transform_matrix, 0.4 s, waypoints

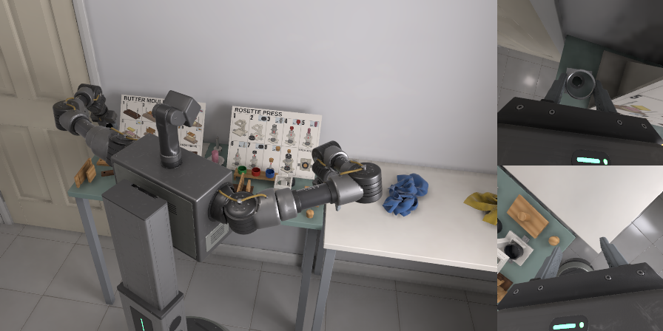R 541 -342 153, 30 -6 -95, -17 -99 1, 72. L 437 813 115, 38 21 -90, 48 -88 0, 49. Base. Camera -741 -832 1368, 65 45 -61, 57 -82 1
right matrix: 0.937 -0.172 0.303 0.541 -0.161 -0.985 -0.059 -0.342 0.309 0.007 -0.951 0.153; gripper: 0.072
left matrix: 0.792 0.477 0.382 0.437 0.428 -0.879 0.211 0.813 0.436 -0.004 -0.900 0.115; gripper: 0.049
base: 0.000 0.000 0.000

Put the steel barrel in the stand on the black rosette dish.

right matrix: 0.937 -0.172 0.304 0.540 -0.161 -0.985 -0.058 -0.342 0.309 0.006 -0.951 0.154
left matrix: 0.844 0.349 0.407 0.360 0.310 -0.937 0.160 0.773 0.437 -0.009 -0.899 0.180; gripper: 0.039
